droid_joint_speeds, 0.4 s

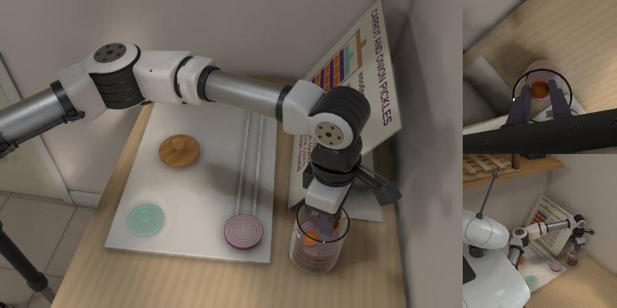R joints -50 96 84 72 86 90 0, 869 134 129, 12 -5 -99, -38 -92 0, 27. Torso joints 601. Base. Camera 765 -260 717, -11 66 -75, 99 15 -1

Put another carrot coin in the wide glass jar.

[0.02, -0.12, 0.10, -0.01, 0.09, -0.13, 0.00, 0.83, 0.000, 0.000, 0.000, 0.000]
